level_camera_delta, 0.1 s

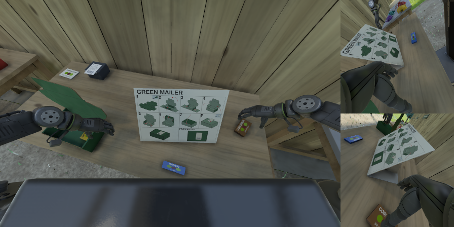R 386 513 272, 2 100 -2, -85 3 53, 81, tips 13 -11 103, 18 89 104, 4 90 106, -11 90 102, -24 88 86. L -310 514 205, -8 100 -2, -96 -8 -26, 74, tips 13 4 104, 18 -83 106, 3 -83 105, -11 -83 102, -23 -82 89. Base. Head 0 58. Camera 1475, 0 85 53, 100 0 0

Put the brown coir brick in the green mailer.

R538525532502517502500t500500501i500500500m500500500r500500500l500500500 L500500500500500500501t500500500m500500500r500500500l500500500 B500500500 E499500
